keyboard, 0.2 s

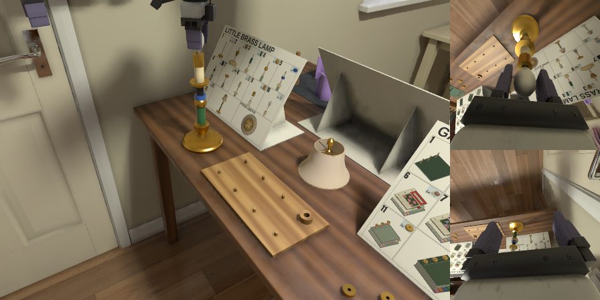R -447 207 817, 0 100 0, -53 0 85, 94. L -72 287 878, 0 100 0, 23 0 97, 44. Base. Camera 615, 0 59 81, 100 0 0

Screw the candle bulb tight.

L> d1 q22
